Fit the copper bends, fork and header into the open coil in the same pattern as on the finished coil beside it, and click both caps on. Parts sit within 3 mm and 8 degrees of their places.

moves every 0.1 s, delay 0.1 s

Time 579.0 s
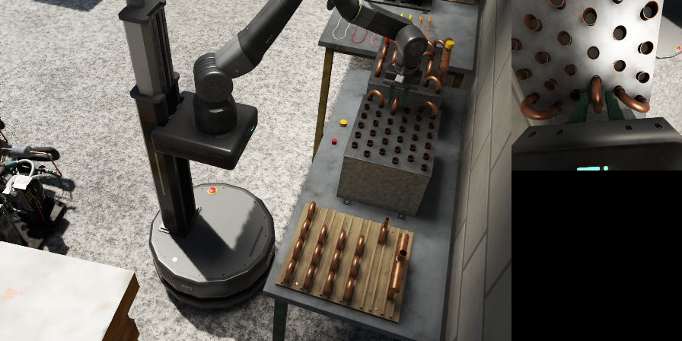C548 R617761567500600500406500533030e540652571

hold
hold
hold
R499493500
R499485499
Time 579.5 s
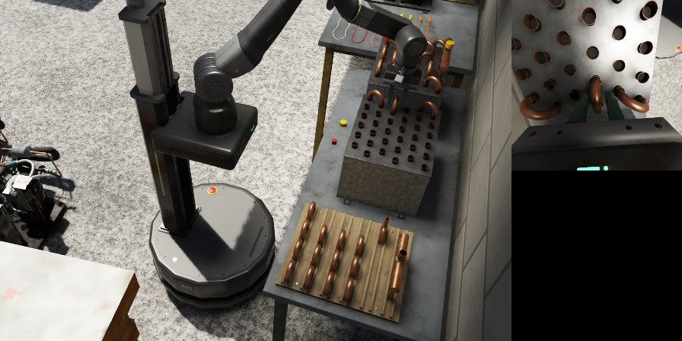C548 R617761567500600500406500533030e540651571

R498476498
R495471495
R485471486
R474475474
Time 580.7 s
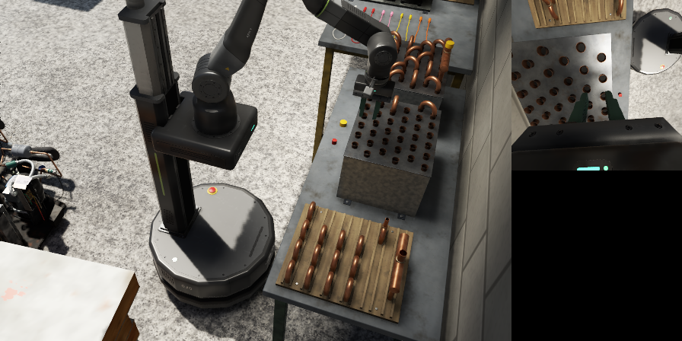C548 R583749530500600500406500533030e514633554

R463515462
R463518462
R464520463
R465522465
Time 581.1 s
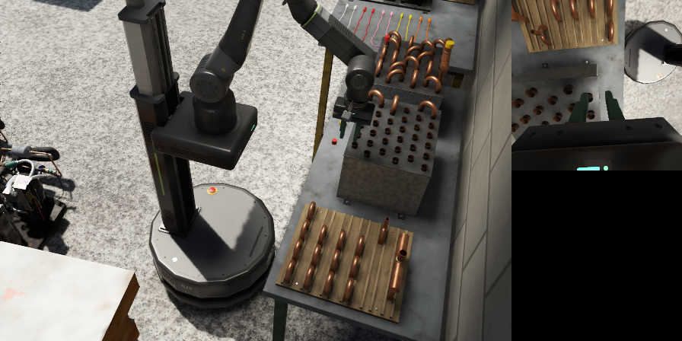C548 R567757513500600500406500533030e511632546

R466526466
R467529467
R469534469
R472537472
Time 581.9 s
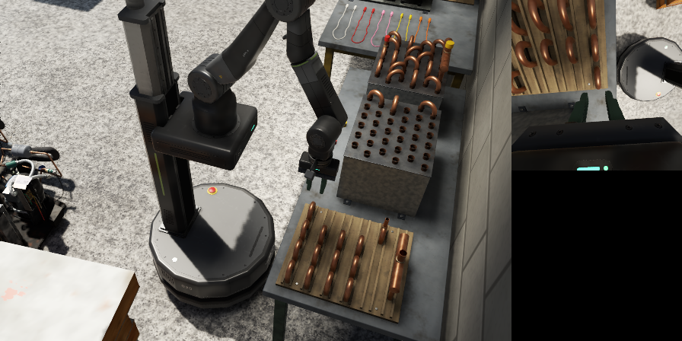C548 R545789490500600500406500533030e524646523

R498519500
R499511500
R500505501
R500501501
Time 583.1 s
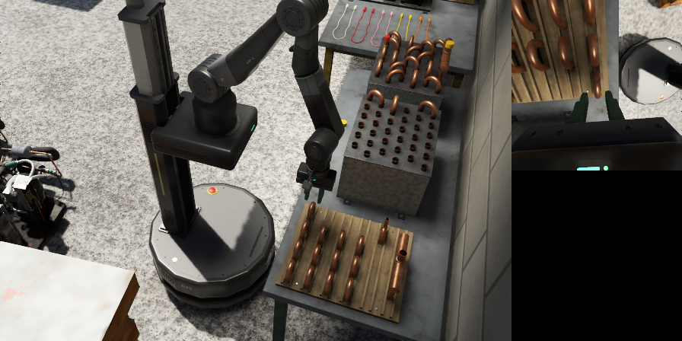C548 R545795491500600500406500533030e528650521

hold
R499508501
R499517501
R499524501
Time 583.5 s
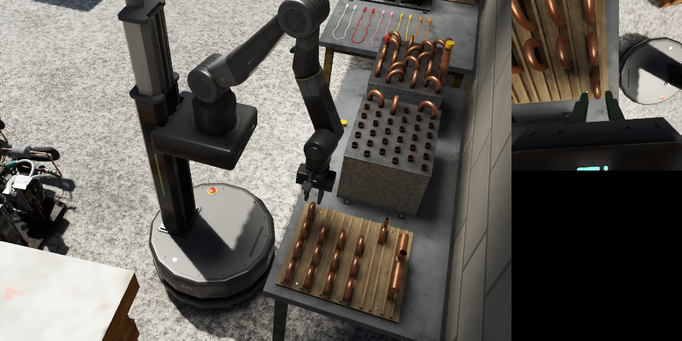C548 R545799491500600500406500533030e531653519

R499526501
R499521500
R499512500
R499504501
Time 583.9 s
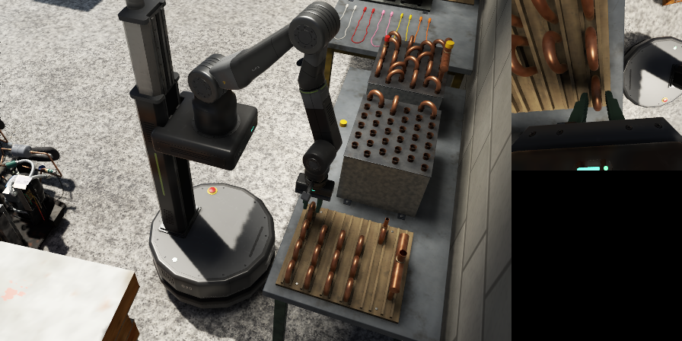C548 R545808491500600500406500533030e536660515

hold
hold
R500499500500500500470
hold
hold
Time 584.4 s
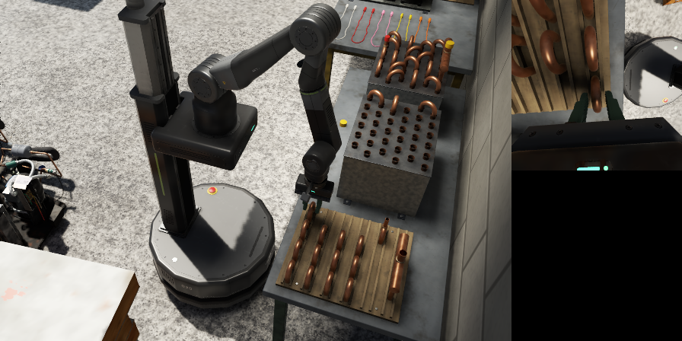C548 R545808491500600500406500533030e536661515

R499500501
hold
hold
hold
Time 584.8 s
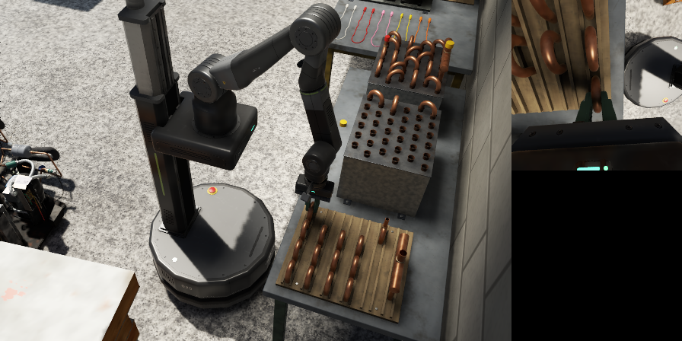C548 R545808491500600500406500533014e536661515

hold
R500494501
R500487501
R499476501
R500466501
R502457503
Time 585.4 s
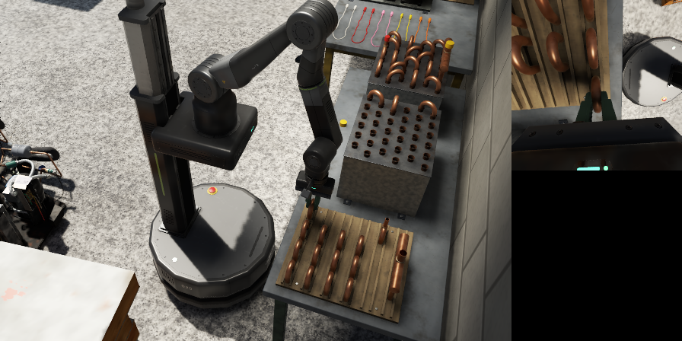C548 R545801491500600500406500533014e530653519

R505451505500498500500
R508448507500493500500
R511448509500489500500
R515451512500487500500
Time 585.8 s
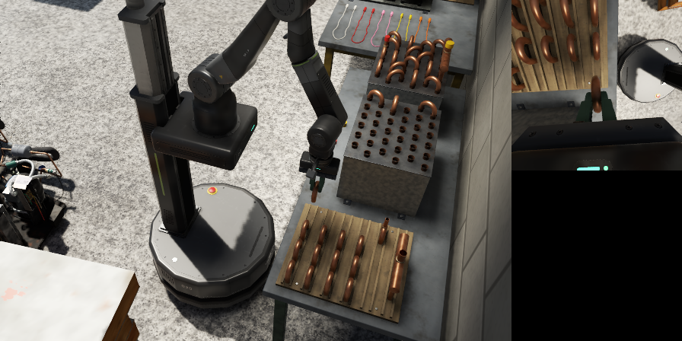C548 R548779493500600500404500527014e517639531

R519453515500486500500
R523456518500486500500
R526459521501486500500
R530464524501485500500
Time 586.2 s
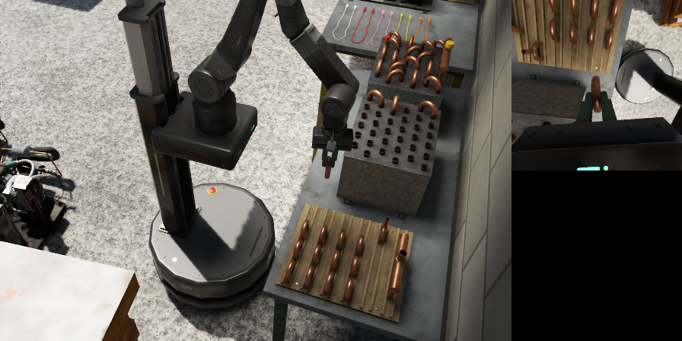C548 R557759500500600500400500506014e508632541

R533468526500486500500
R535474528500486500500
R537478530500486500500
R539482531501486500500
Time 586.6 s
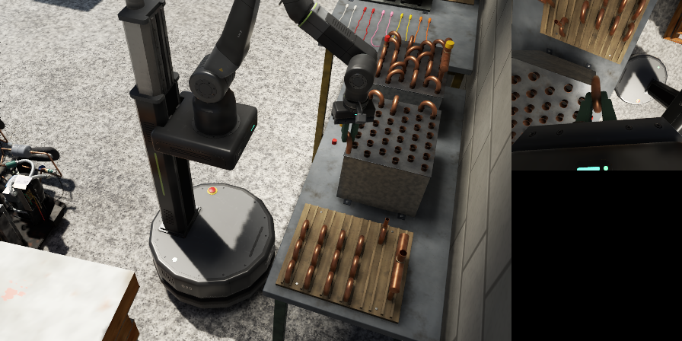C548 R570747510500600500401500486014e507631547

R540486531501486499500
R540490532500486499500
R540493533500486500500
R541497532500486500500
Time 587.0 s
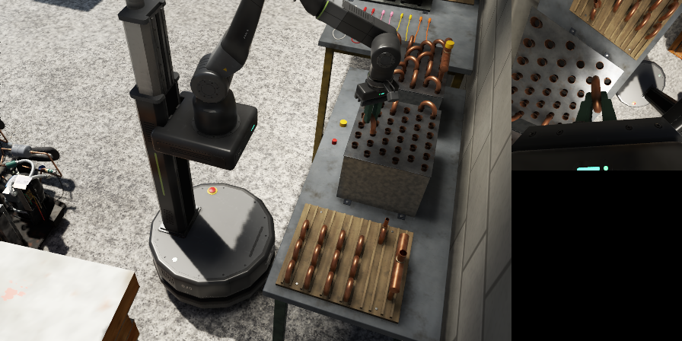C548 R590740526500600500407500462014e517634554

R541500532501486499500
R541502532501486499500
R540505532500487499500
R540508532500489499500
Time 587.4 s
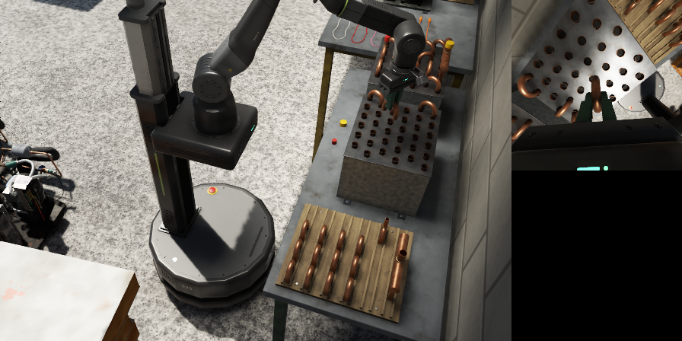C548 R609741541500600500418500443014e529642559

R540511531500492500500
R538515529500496500500
R533518527
R523518519501500499500
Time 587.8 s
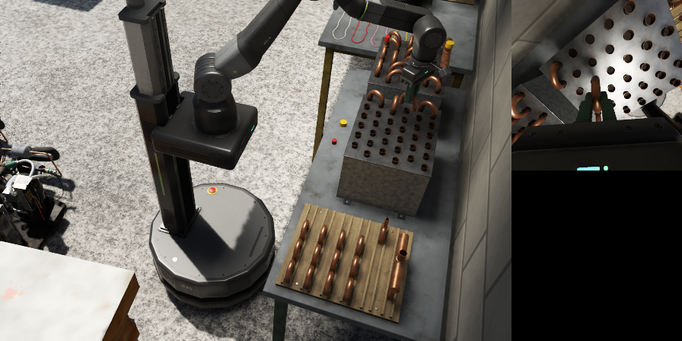C548 R626747555499600499424499435014e543654566

R513517511
R505513504
R500509500
R499504499
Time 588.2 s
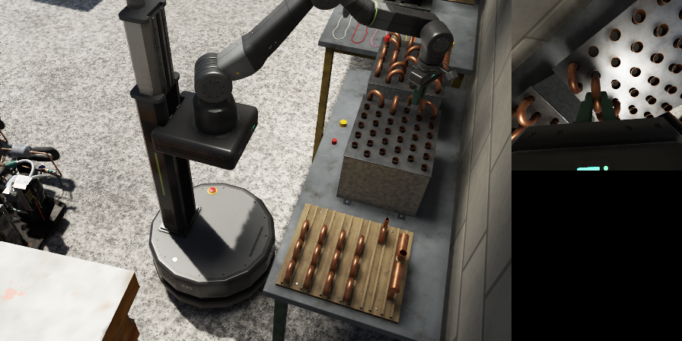C548 R632754559500600500424500435014e547658567

R499501499
hold
hold
hold
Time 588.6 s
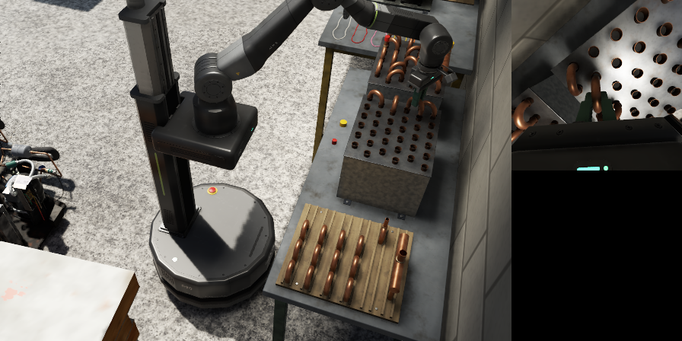C548 R632755559500600500424500435014e547659567

hold
R498498499
hold
R498498499
R498499499
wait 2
R499503499
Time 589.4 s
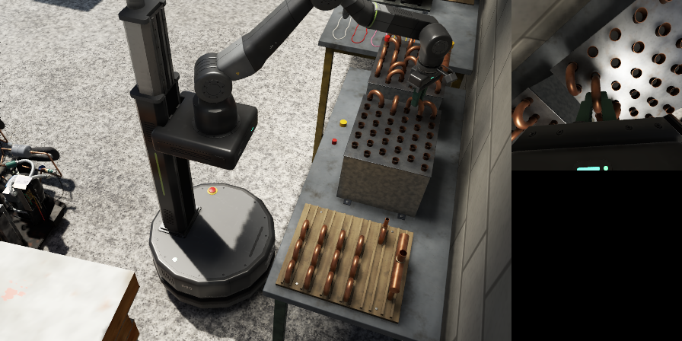C548 R631755559500600500424500435014e547658567

R499508499
R499510499
R499509500
R499509500
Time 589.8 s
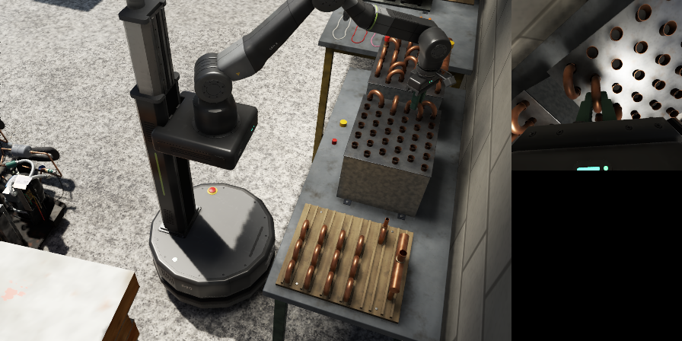C548 R632759559500600500424500435014e548660567

R498508499
R498504499
hold
hold
R498502499499500500516
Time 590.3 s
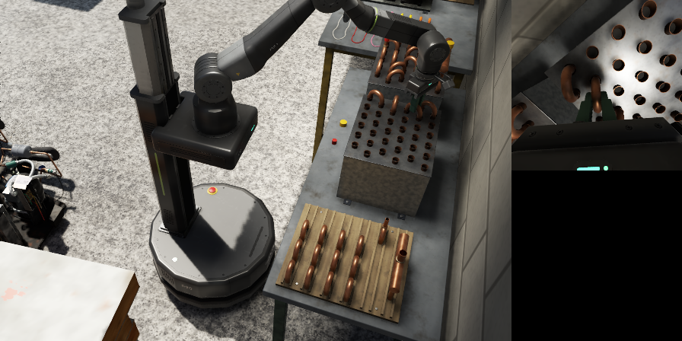C548 R631761559500600500424500435014e549660567

hold
hold
R499501499500500500500
R499498500
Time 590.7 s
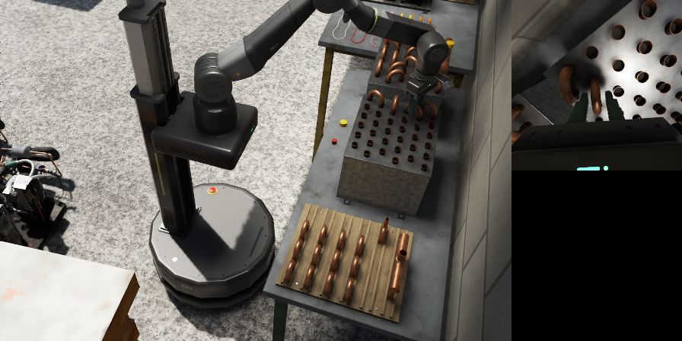C548 R631761559500600500424500435030e549661567

hold
hold
hold
R499493500
R499487499
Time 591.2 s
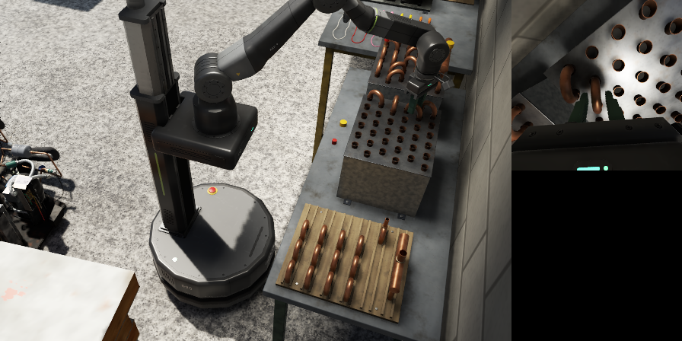C548 R631761559500600500424500435030e549660567

R498479499
R497473496
R491472485
R484477472500501500500
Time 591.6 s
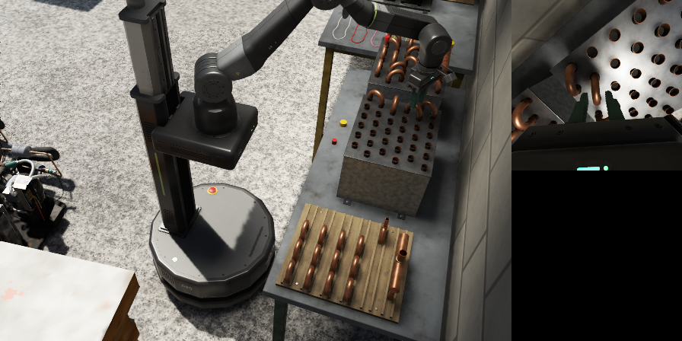C548 R631751558500600500424500435030e545656566

R479485461500506500500
R476493456500511500500
R475499454500514500500
R474503453500515500500
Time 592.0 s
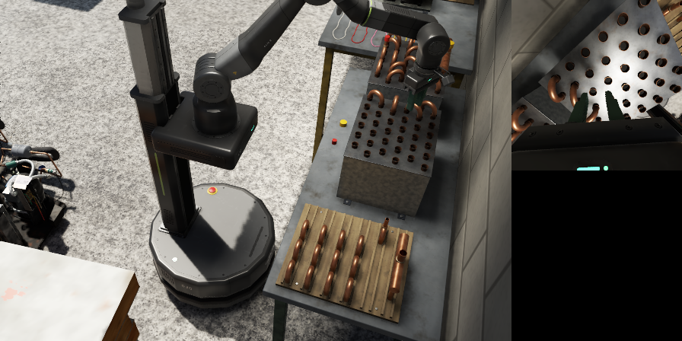C548 R622746540500600500417500445030e538649557

R474506453500516500500
R474508454500516500500
R475510454500515500500
R475512455500515500500
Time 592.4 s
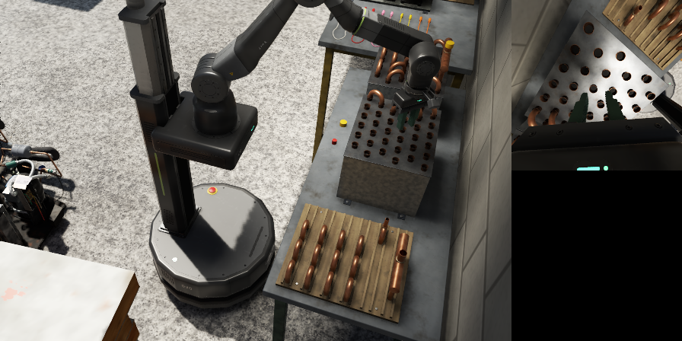C548 R612749522501600500407501464030e535647550

R475513455500515501500
R476515455499515501500
R476517456499516500500
R476518457500516500500
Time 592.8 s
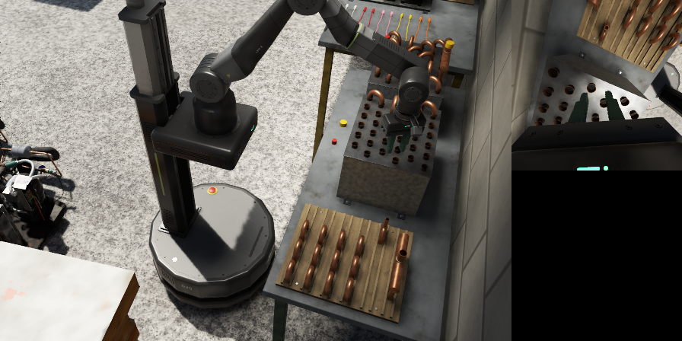C548 R601756499500600500401500489030e533648537

R476519457500515500500
R477521458499515500500
R477523459499515500500
R478525460500515500500
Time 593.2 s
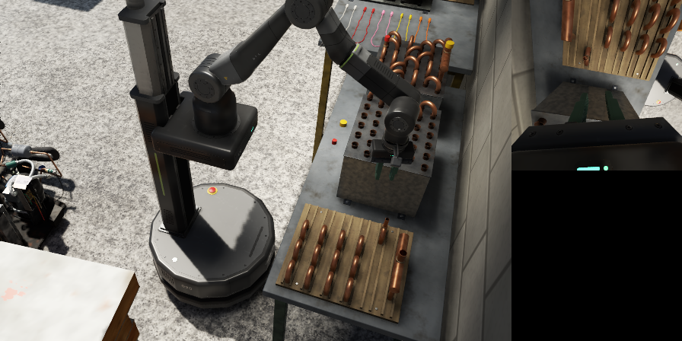C548 R591765480500600500401500513030e533652525

R479528462500515500500
R480531465499513500500
R483535470499507500500
R486538476
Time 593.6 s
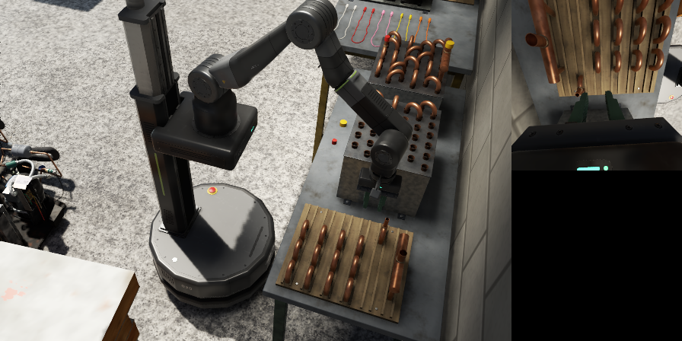C548 R582779463500600500406500533030e535661513

R491534485
R496526494
R499517500
R500510501
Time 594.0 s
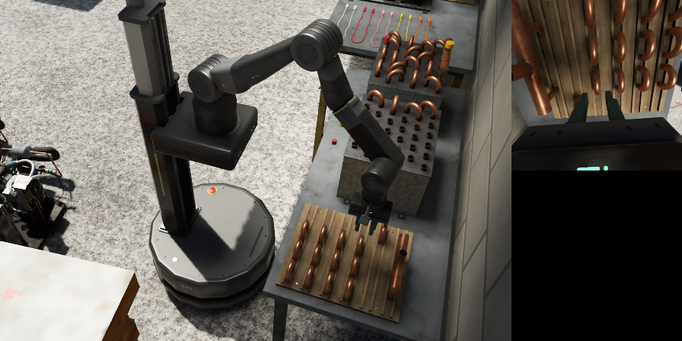C548 R579792457500600500406500533030e538667508

R500505501
hold
hold
R499498502
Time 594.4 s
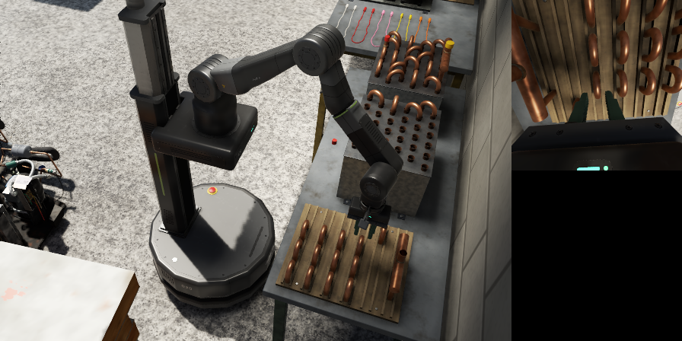C548 R580795457500600500406500533030e539669507

hold
R499500501
R499508501
R499517501
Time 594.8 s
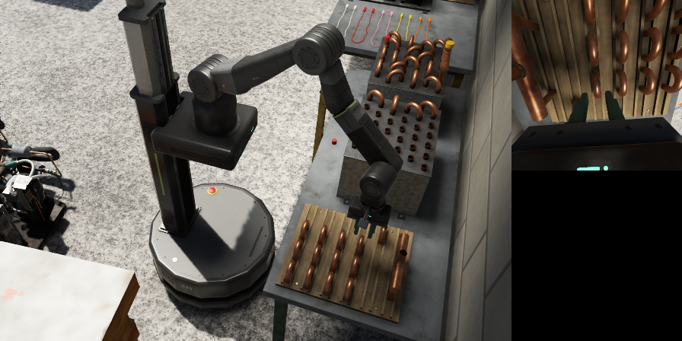C548 R579795458500600500406500533030e539669507

R500524501
R500526501
R499520501
R499511500
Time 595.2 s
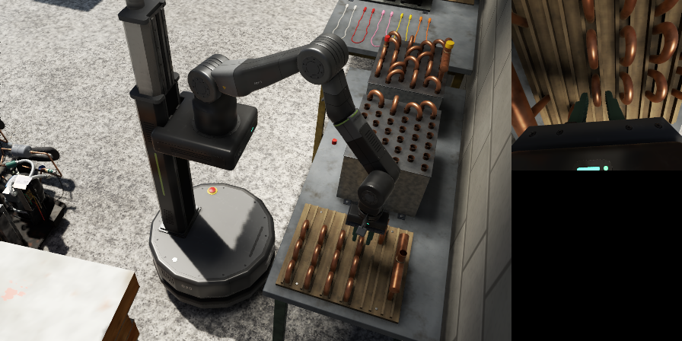C548 R579806458500600500406500533030e543677504

R499504500
hold
R500499501
R500499501500501500470
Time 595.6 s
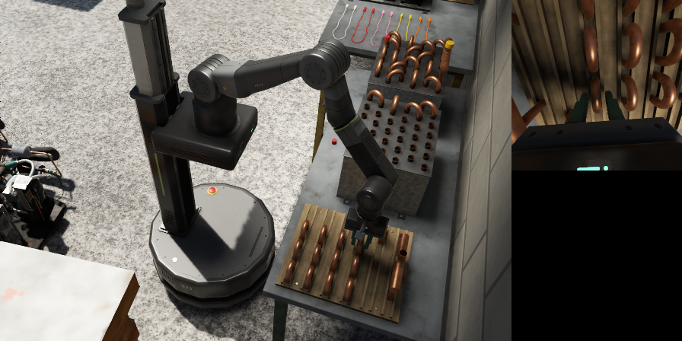C548 R579808457500600500406500533030e543678504

hold
hold
hold
hold
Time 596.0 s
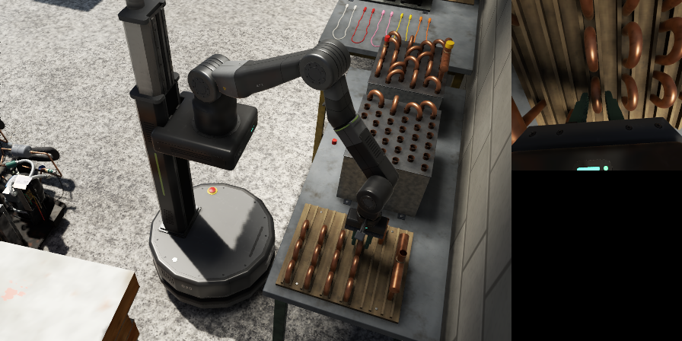C548 R579808458500600500406500534014e543678504

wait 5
R500499502
hold
R500499502
hold
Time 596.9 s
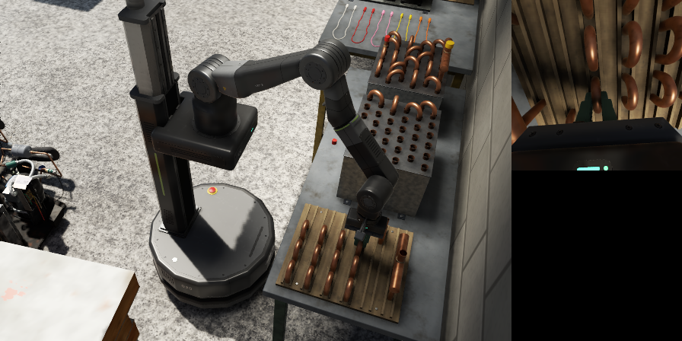C548 R579808458500600500406500534014e543678504

hold
R500493501
R499485501
R499475502
R500466503500499500500
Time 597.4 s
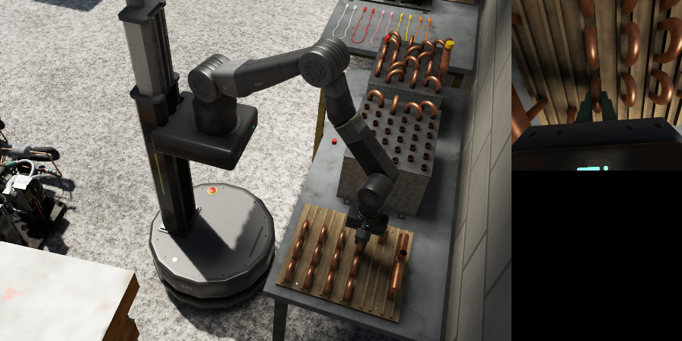C548 R579804458500600500406500534014e541674506

R501456508500498500500
R502450514500496500500
R503449520500491500500
R504452525500487500500
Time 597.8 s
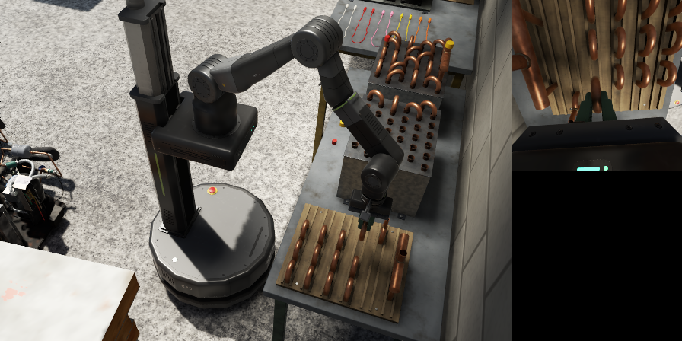C548 R580785462500600500404500529014e535660514

R506455531500485500500
R506458535500485500500
R507462539500485500500
R507466542501485501500
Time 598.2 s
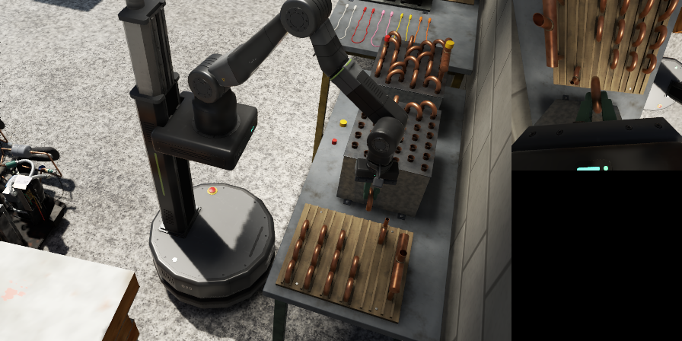C548 R583765476501600499400501507014e528647527

R508469544501485500500
R508472546500485500500
R508475548500485500500
R509478549501485500500
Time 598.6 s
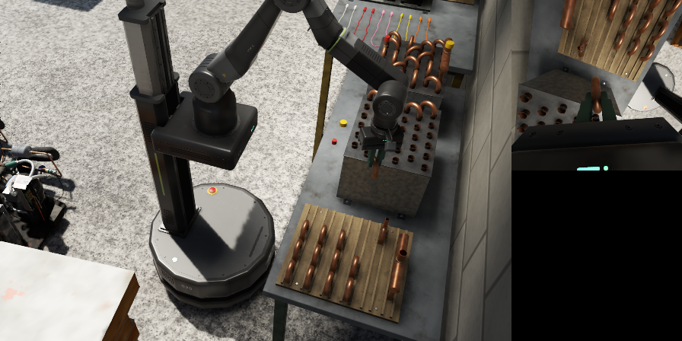C548 R586752496500600499401500483014e522640539

R509481550501485500500
R509484551500485500500
R509486552500485500500
R509489552501486500500
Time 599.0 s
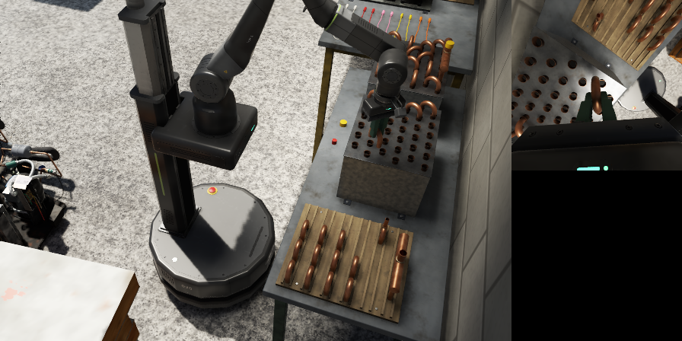C548 R591745518500600499408500461014e518636550

R509492553501486500500
R509495553500485500500
R509499553500486500500
R509504552501489500500
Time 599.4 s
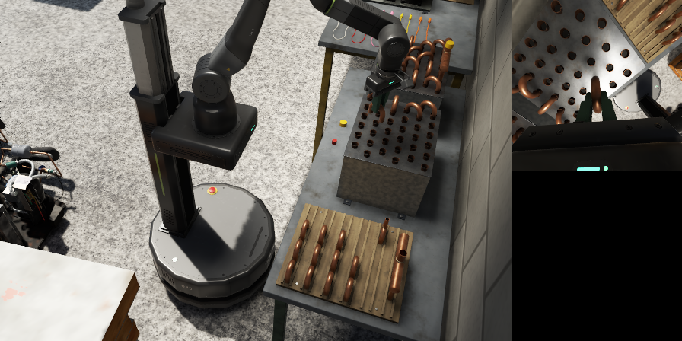C548 R594742539500600499417499444014e518635558

R509511549501494499500
R508517543
R504521529
R502521514
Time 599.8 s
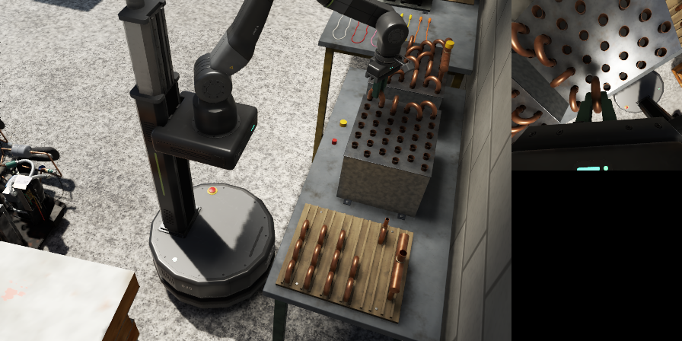C548 R598748562500600500424500435014e522638568

R500516504
R499510501500500500500
R498504500
hold
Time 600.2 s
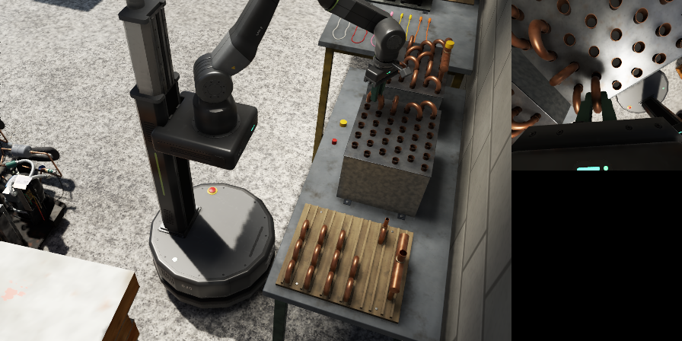C548 R599754564500600500424500435014e525640569

hold
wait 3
R498499498
hold
hold
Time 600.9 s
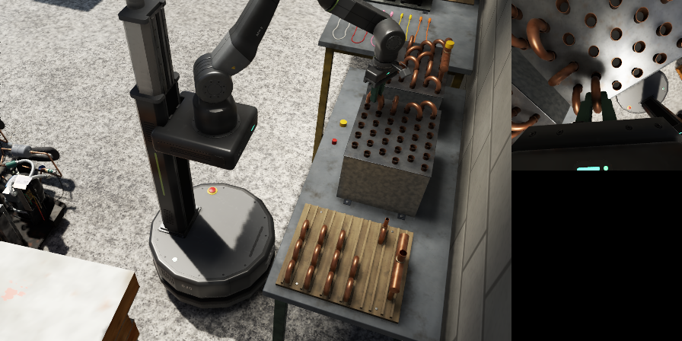C548 R599755564500600500424500435014e525640569

hold
R499504499
R499508498
R499510498
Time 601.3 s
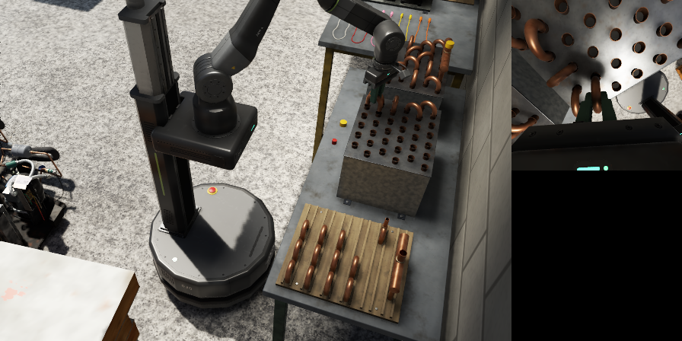C548 R599757564500600500424500435014e526640569

R499510499
R499509500
R498508500
hold
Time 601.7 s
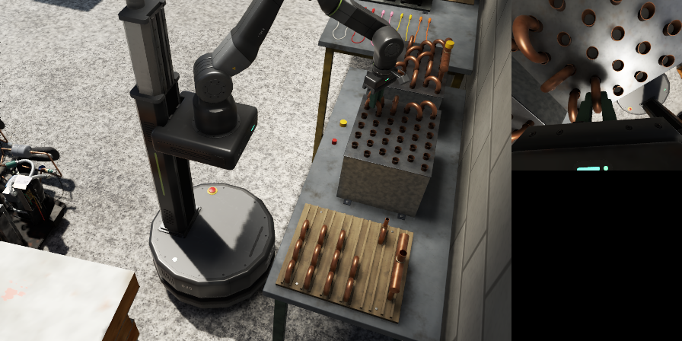C548 R599761564500600500424500435014e528642569

hold
R499502499500500500516
hold
hold
hold
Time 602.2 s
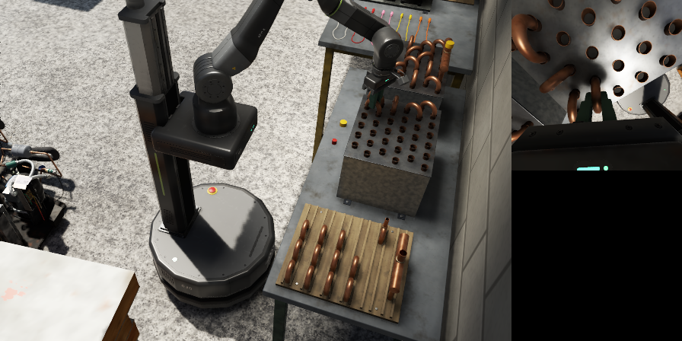C548 R599761564500600500424500435014e529642569

hold
hold
R498498500
hold
